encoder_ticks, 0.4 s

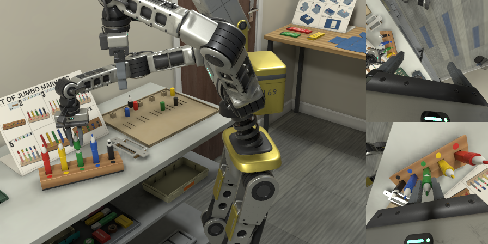R joints 81 6 -78 42 -104 91 -53, 589 -78 145, -1 0 -100, 100 -2 -1, 24. L joints -23 142 51 81 136 -108 33, 390 259 516, 0 0 -100, 0 100 0, 110. Torso joints 466. Base. Camera 361 1324 935, -10 -88 -47, -99 14 -4
2967,2112,1159,2531,866,3079,1445,24,1792,3666,2630,2968,3601,816,2419,110,466,0,0,2048

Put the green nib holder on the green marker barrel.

2951,2112,1152,2532,857,3058,1464,0,1791,3667,2630,2967,3601,816,2418,110,466,0,0,2048
